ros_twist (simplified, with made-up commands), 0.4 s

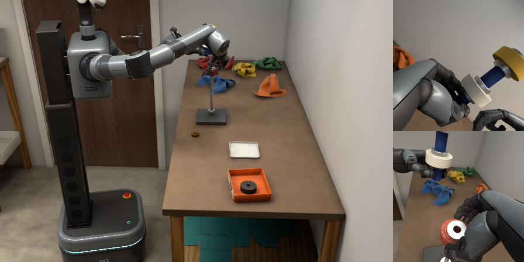R 583 -168 249, -29 30 -91, 70 71 1, 46, tips 17 16 123, 26 79 124, 6 78 125, -13 42 56. L 587 -21 288, 31 -95 -4, -95 -31 2, 17, tips 19 -31 123, 25 -64 124, 6 -65 123, -14 -43 56. Camera 189 -1934 934, 16 86 -48, 98 -18 0

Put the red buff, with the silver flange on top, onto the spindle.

right_twist: {linear: {x: -0.001, y: -0.001, z: -0.056}, angular: {x: -0.02, y: 0.01, z: 0.00}}
right_gripper: {position: 0.031}
right_thumb: {thumb_x: 0.000, thumb_y: 0.000, thumb_z: 0.000}
right_index: {index_x: 0.000, index_y: 0.000, index_z: 0.000}
right_middle: {middle_x: 0.000, middle_y: 0.000, middle_z: 0.000}
right_ring: {ring_x: 0.000, ring_y: 0.000, ring_z: 0.000}
left_twist: {linear: {x: 0.000, y: 0.000, z: 0.000}, angular: {x: 0.00, y: 0.00, z: 0.00}}
left_gripper: {position: 0.003}
left_thumb: {thumb_x: -0.003, thumb_y: 0.001, thumb_z: 0.000}
left_index: {index_x: 0.000, index_y: 0.000, index_z: 0.000}
left_middle: {middle_x: 0.000, middle_y: 0.000, middle_z: 0.000}
left_ring: {ring_x: 0.000, ring_y: 0.000, ring_z: 0.000}
